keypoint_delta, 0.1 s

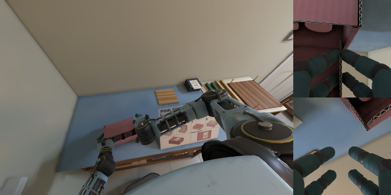R -25 588 315, -10 74 67, -93 -31 21, 17, tips 19 -17 131, 19 16 131, -19 16 131, -19 -16 131. L -250 680 250, -32 53 78, -91 5 -41, 0, tips 19 5 131, 19 -8 131, -19 -8 130, -19 5 131. Base. Head -26 50. Camera 796, 0 77 64, 100 0 0

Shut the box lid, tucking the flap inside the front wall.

R448473553513527455516521480t500500500i500500500m500501500r500500500 L500500499500499502500499502t500485492i500522487m500523487r500479487 B500500500
